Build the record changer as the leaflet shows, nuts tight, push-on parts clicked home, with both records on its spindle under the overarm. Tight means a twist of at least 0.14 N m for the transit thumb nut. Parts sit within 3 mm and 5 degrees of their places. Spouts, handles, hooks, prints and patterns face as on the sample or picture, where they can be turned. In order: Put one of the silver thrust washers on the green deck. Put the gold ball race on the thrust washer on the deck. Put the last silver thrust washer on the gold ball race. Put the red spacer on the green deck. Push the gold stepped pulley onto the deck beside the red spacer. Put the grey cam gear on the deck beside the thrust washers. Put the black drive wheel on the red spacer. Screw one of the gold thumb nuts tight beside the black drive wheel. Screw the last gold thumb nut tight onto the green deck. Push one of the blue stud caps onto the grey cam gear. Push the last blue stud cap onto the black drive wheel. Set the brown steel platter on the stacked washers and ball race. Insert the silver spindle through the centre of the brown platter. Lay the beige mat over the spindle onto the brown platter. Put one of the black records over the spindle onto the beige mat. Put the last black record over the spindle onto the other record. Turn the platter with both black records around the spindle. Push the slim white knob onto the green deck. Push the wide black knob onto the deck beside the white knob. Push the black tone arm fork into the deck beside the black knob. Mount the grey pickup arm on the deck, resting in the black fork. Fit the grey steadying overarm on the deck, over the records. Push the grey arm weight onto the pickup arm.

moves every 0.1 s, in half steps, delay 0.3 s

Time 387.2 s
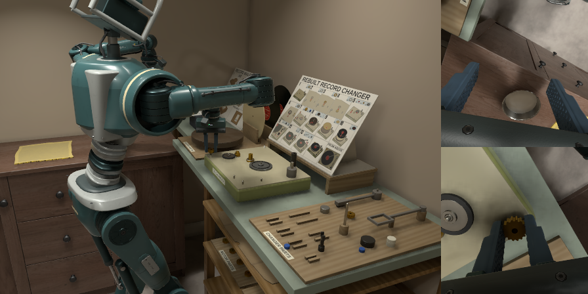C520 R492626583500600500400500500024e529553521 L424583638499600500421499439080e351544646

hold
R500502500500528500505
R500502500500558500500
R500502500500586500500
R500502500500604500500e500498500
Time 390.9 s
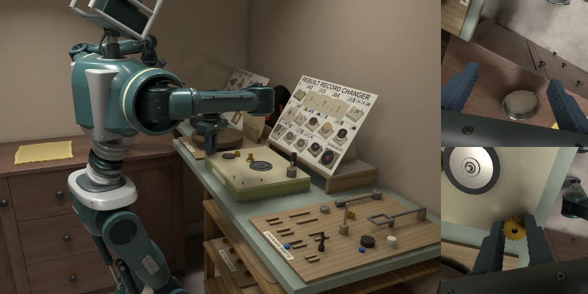C520 R492628583501600501436501423024e530560519 L424583638499600500421499439080e351544646

R499500503500494500500
R499500503500474500500
R500500500500448500500
R500498500500422500500
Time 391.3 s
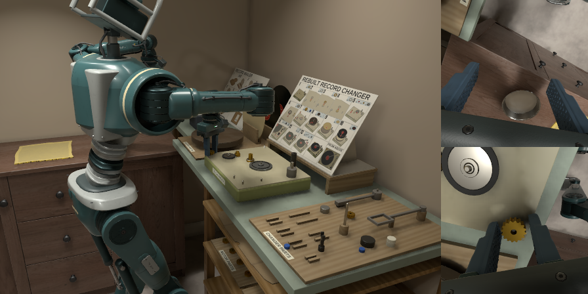C520 R492628583500600501436501423033e530560519 L423583638499600500421499439080e351544646

R500498500500404500500
R498498501500394500500
R498500501498392501500e498488505
R500500500498392501500
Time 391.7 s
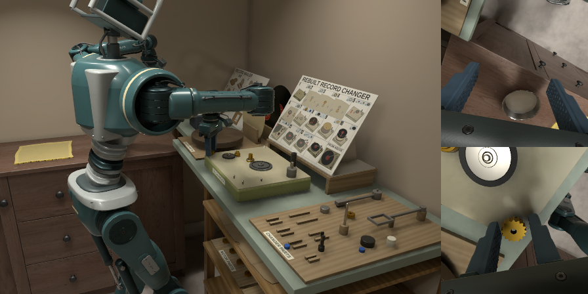C520 R492628583500600501458501409033e530560519 L423583638499600500421499439080e351544646

R500500500500392500500
R502502499500392500500
R500500500500392500500
R500500500500392500500
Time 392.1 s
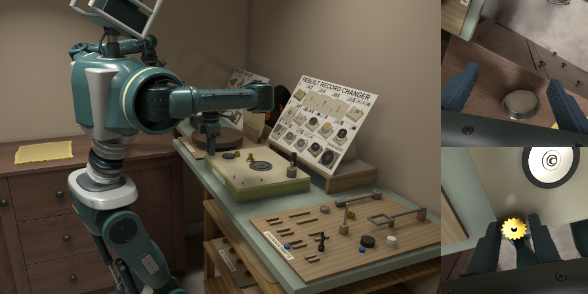C520 R491628583500600500540500408033e530558520 L424583638499600500421499439080e351543646

R500500500500390500500
R500500500500392500500
R500500500500392500500
R500500500500392500500
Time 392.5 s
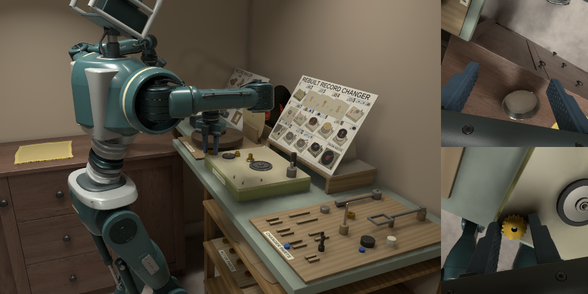C520 R491628583500600500593500462033e530557520 L423583638499600500421499439080e351544646

R500500500500392500500
R500500500500392500500e501490502
R500500500500392500500
R500500500498392501500
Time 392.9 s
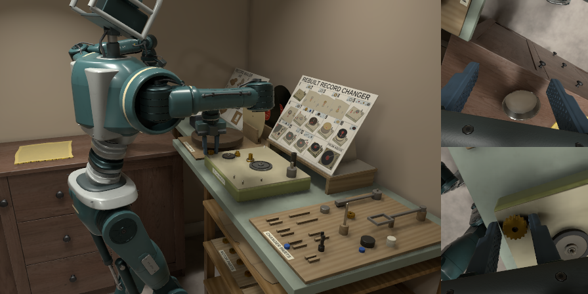C520 R491628583500600501592499538033e530557520 L423583638499600500421499439080e351544646

R500498500498392501500
R500500500500392500500
R500500500500392500500
R500500500500392500500
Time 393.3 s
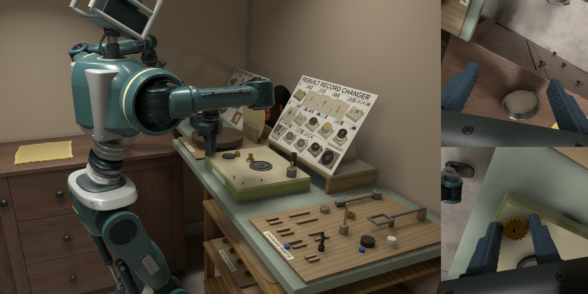C520 R491628583500600501548499588033e530555521 L423583638499600500421499439080e351544646

R500500500500392500500
R500500500500390500500
R502500499500394500500e500490500
R501500502500410500500
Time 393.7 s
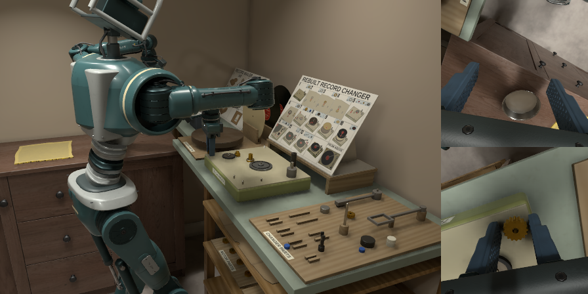C520 R491628583500600501473500596033e530555521 L423583638499600500421499439080e351544646

R501500502500430500495
R500502500498460501500
hold
R499500498500498500495
